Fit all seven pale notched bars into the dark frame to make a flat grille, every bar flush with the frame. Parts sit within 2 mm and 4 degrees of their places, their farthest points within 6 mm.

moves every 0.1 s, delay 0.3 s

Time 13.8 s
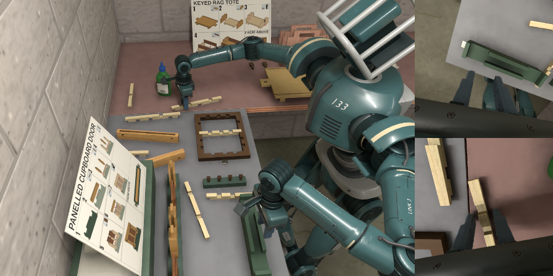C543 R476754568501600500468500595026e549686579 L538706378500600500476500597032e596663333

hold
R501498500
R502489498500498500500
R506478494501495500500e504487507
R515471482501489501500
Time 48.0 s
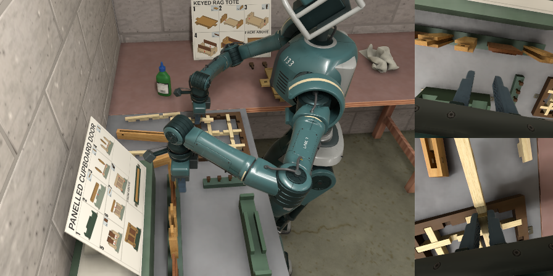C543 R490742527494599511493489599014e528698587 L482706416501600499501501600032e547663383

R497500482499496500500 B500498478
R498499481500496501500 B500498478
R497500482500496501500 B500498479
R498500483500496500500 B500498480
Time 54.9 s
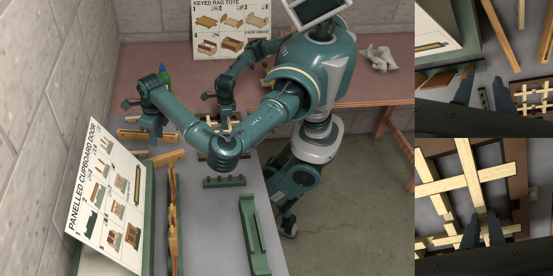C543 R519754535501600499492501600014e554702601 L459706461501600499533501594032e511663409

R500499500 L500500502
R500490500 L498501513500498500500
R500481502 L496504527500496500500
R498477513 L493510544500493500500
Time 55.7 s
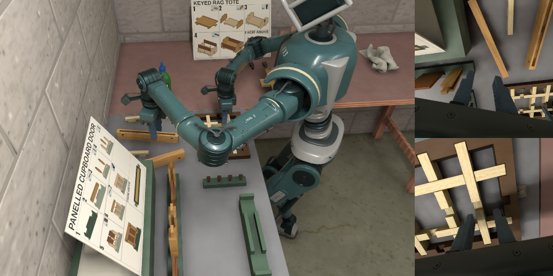C543 R518747538500600499492501600032e554700603 L457708474501600499526501597032e504664415

R490488561501500500500e522482535 L491524563501490500500
R489489562 L491525563501490501500
R489490562 L490526563501490501500
R490492562 L490527562500490500500
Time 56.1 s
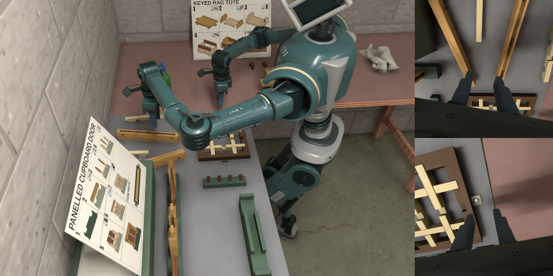C543 R515741558501600499492501600032e560694617 L453717497501600499514500599035e492668433

R489492562 L491527561500491500500
R489493561 L491529559501491501500
R490495557 L492531555501491501500
R492499547 L493531543501493500500
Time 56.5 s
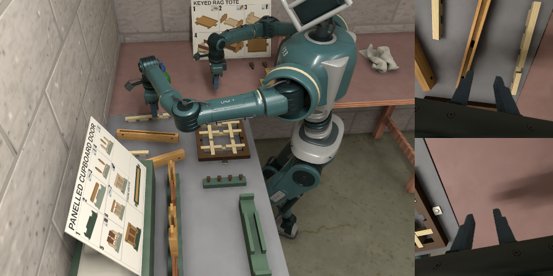C543 R510737584501600499492501600032e570688629 L449728523501600500500500600035e485673458

R494503534 L495527529501496500500
R497503518 L497516513
R499501506
hold
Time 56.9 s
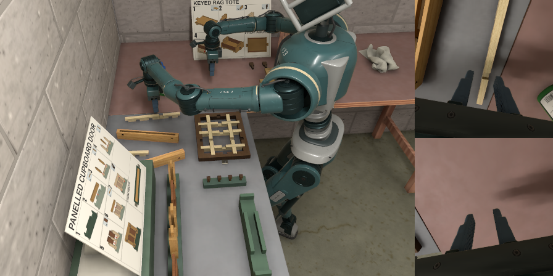C543 R506735607501600499492501600032e576684634 L446740545501600500488500599035e487678483

L499500499
hold
hold
L498510498499499500500
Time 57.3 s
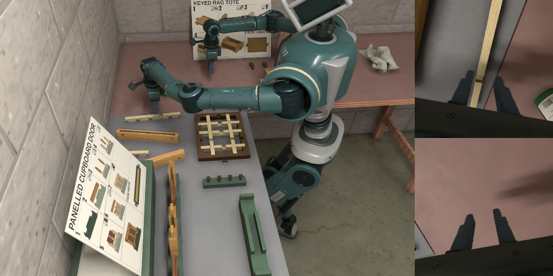C543 R505736612501600500492500600032e576684635 L445744548501600501486499599035e488680487

L497520496499498501500
L498526496
L499524498500499500465
L500515500
hold
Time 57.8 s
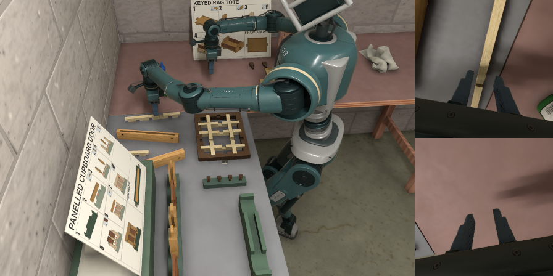C543 R505736612501600500492500600032e576684635 L445747548500600500485500599035e489681488

hold
hold
hold
L500498500500501500500
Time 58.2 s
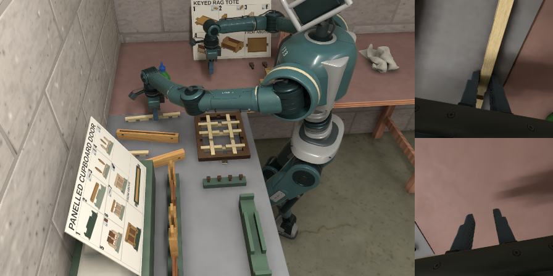C543 R505736612501600500492500600032e576684635 L444755547500600500484500599015e490684490

L505488498500504500500
L512477494500508501500
L524474488500516502500
L535479483500524502500
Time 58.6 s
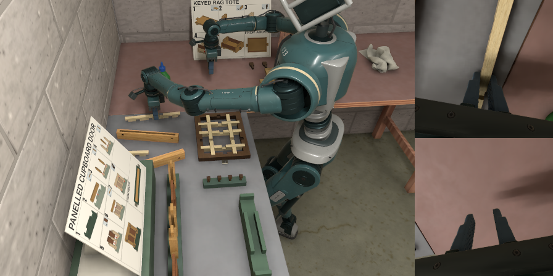C543 R505736612501600500492500600032e576684635 L445754547500600500485500599014e490684489

L545483479500530501500
L553487476500536502500
L559492473499540502500
L562496471498542503500
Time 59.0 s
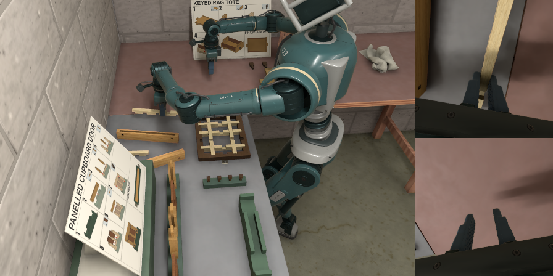C543 R505736612501600500492500600032e576684635 L456744542497600500511500599014e486681475

L562499472498542503500
L562501472498542503500
L561503472497541503500e504497480
L560505473497541503500e503497485
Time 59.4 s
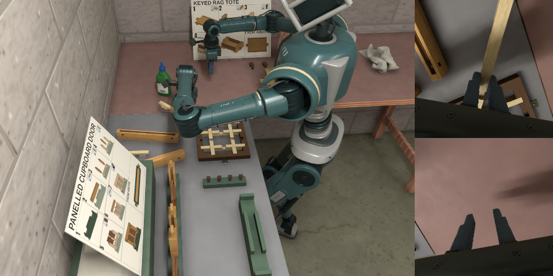C543 R505736612501600500492500600032e576684635 L480741531494600502563503578014e486679457

L554509476497537503500
L541514482498528502500
L526513489498517501500
L512508495499508500500
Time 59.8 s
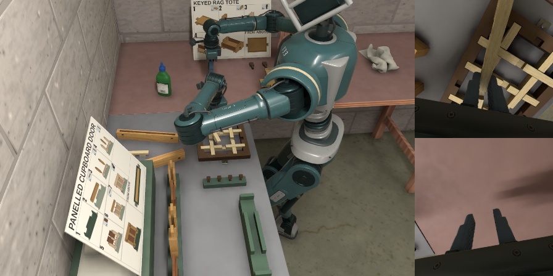C543 R505736612501600500492500600032e576684635 L505742520491599504595508530014e488678448

hold
hold
hold
L500505499499499500500
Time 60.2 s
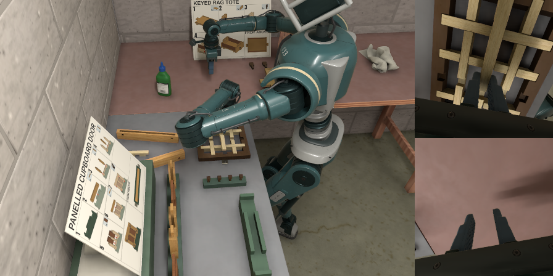C543 R505736612501600500492500600032e576684635 L515746516490599504599510508014e489680447

L501510498
L502510497
L501507497
L500506498499500500500
L500505499498500499500
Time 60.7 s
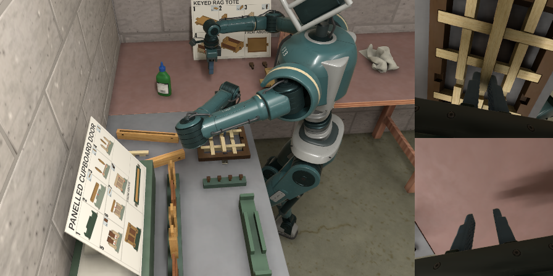C543 R505736612501600500492500600032e576684635 L515748516490599503599510509014e489681447

L501504500497500499500
L501504501497500500500
L502502501
L504501501499500500500
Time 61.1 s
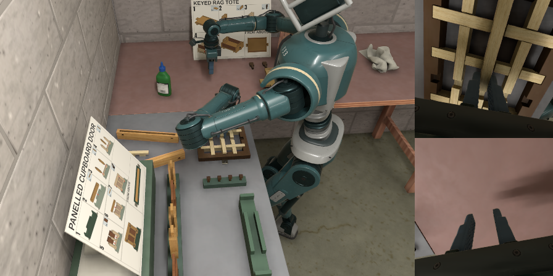C543 R505736612501600500492500600032e576684635 L515751515491600501599509509014e489682447

L504502501
L503502501
L503503501500499497500
L502504501501499494500
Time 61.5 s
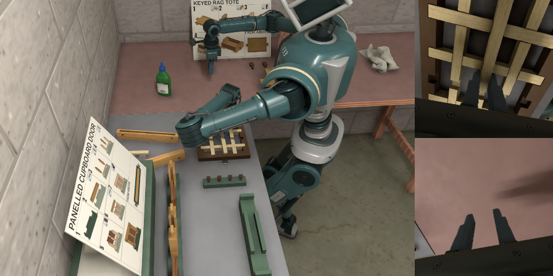C543 R505736612501600500492500600032e576684635 L516752515490599499599510508014e489683450

L501506500501500492500
L500506500501500492500
hold
hold
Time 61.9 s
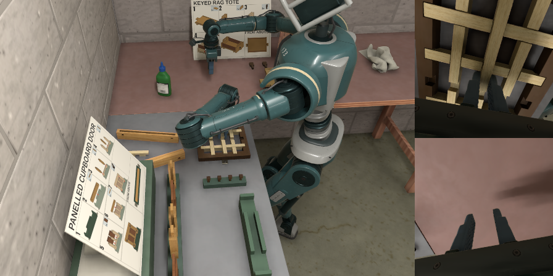C543 R505736612501600500492500600032e576684635 L516753515493600498599507508014e489683449

hold
L499502500499499500518
hold
L500502500500500500500
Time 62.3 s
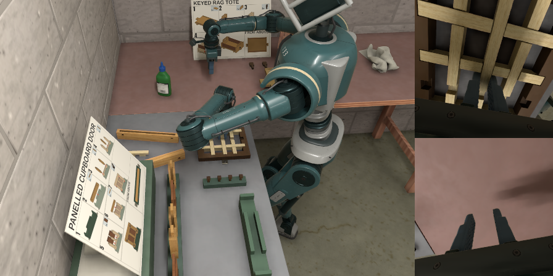C543 R505736612500600500492500600032e576684635 L516754515501600499600499508014e489683447

L500500500
L500494500
L500484500
L493479498500497500500
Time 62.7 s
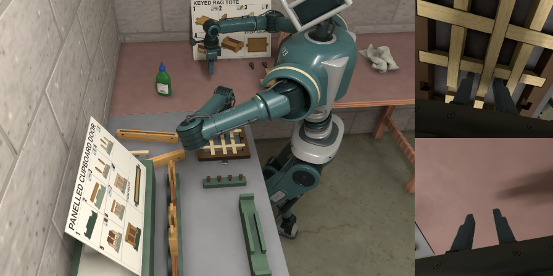C543 R505736612501600500492500600032e576684635 L516755515501600499600499509032e489684447

L482480496500492501500
L468484492500486502500
L453487489500480504500
L443490486500475505500
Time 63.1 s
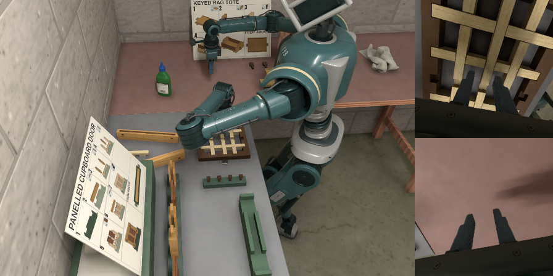C543 R505736612501600500492500600032e576684635 L515749515501600499600499510032e489681446

L439493486501474505500
L438495486502473505503
L438496485502473505500
L438496485502473505504
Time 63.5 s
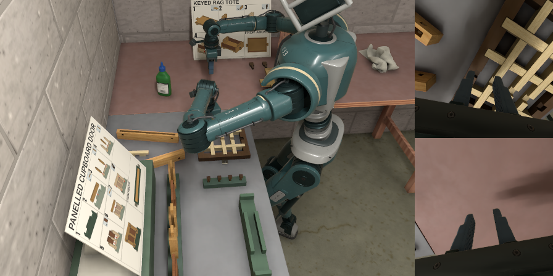C543 R505736612501600500492500600032e576684635 L498744511496600499593504536032e491676438

L439497486503473505500
L438497486504473506500
L438498485504473506500
L438499486504474505500
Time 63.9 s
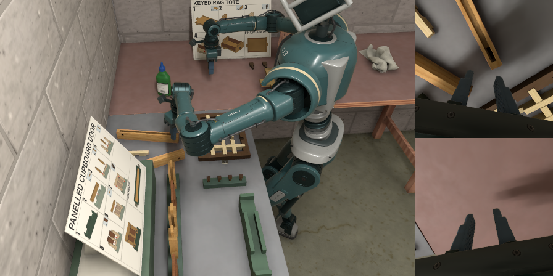C543 R505736612501600500492500600032e576684635 L472742504490599498572508569036e493674433

L438500486505474505500e494500513
L439501487505474506500e492500518
L440502487505474506500
L449505489505478505500
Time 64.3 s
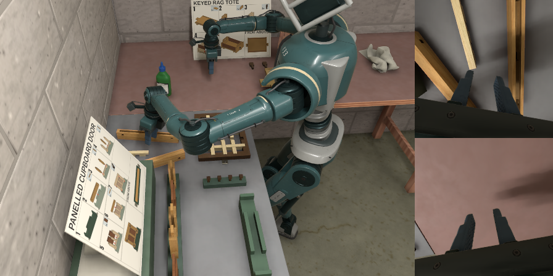C543 R505736612501600500492500600032e576684635 L443741497483599498536508593036e492674434

L461509492504484504500
L476508495503490503500
L490505499
hold
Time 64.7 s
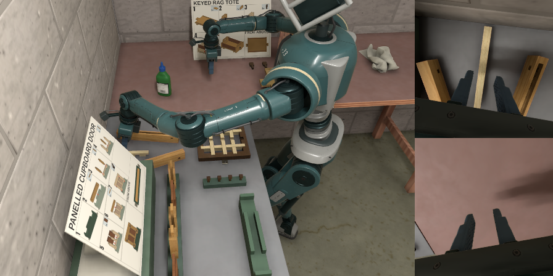C543 R505736612501600500492500600032e576684635 L420742491476597498502502600036e489675443

hold
L500500500
L499505500
L499515501
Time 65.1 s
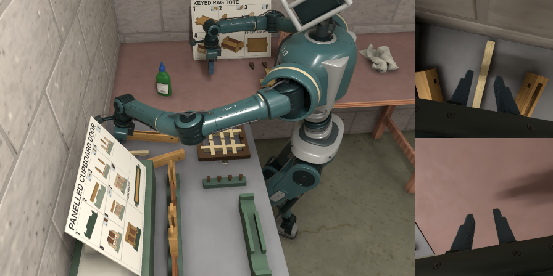C543 R505736612501600500492500600032e576684635 L416744490475597498496500600036e488676446

L499522502
L500524501
L500518500500500500464
L500509499
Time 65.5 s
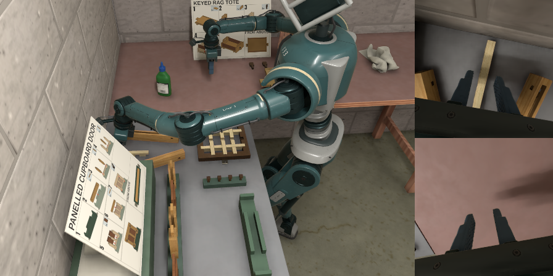C543 R505736612501600500492500600032e576684635 L415747490475597498496501600036e488677447

hold
hold
hold
hold
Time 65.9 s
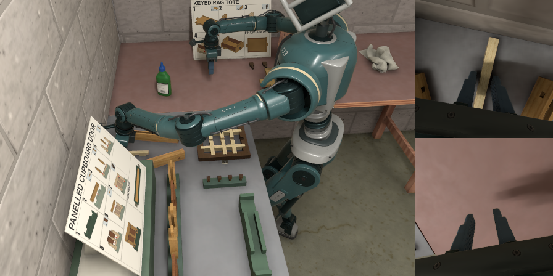C543 R505736612501600500492500600032e576684635 L415754490475597498496501600021e488680449

L505496501
L513488503501500500500
L526482505501500501500
L540481507501500501500
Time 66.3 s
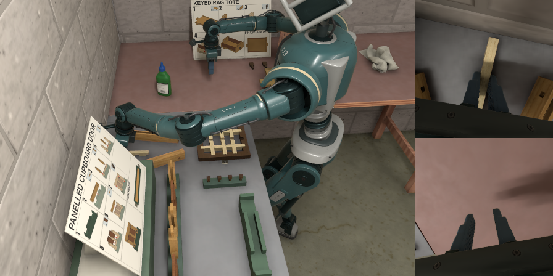C543 R505736612501600500492500600032e576684635 L415754491475597498496501600014e488680449

L552483509501499501500
L558486511502499501500
L560488511
L561490511502499500500
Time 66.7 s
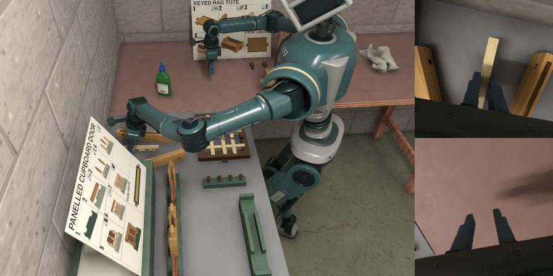C543 R505736612501600500492500600032e576684635 L428747493473596500496499600014e490677440

L561491511502499500500
L561492512502499501500
L561492512
L562494512502499501500
